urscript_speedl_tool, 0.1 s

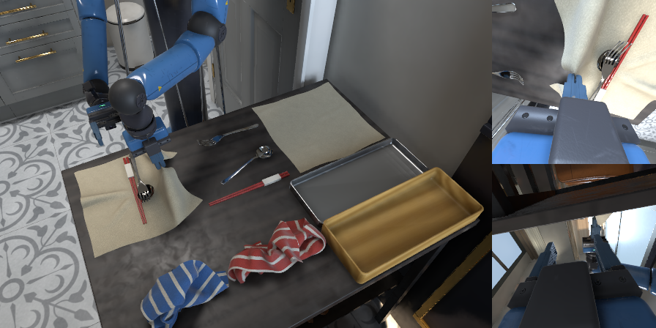R -374 749 755, 46 0 -89, 89 0 46, 70. L -226 725 633, 10 99 6, -88 12 -45, 2. Base. Camera 790, 0 76 65, 100 1 0

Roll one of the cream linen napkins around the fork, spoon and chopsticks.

speedl(in_tool([0.000, 0.000, 0.000, 0.00, 0.00, 0.00]), a=5) # right
rq_move(64) # right
speedl(in_tool([0.003, 0.040, -0.031, 0.13, -0.02, 0.00]), a=5) # left
rq_move(255) # left
set_base([0.000, 0.000, 0.00])
